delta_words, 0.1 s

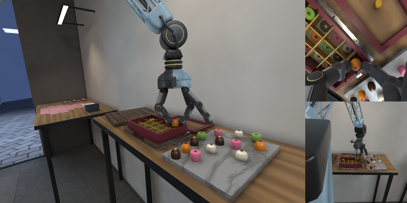R 73 165 521, 0 100 0, 99 0 -15, 20, tips 0 -23 176, 30 114 166, 0 20 178, -30 109 168. Camera 232, -1 18 98, 100 6 0

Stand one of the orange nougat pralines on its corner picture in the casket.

R down 1 tipaway 0 open 2t500499500i500501500m500501500r500498500
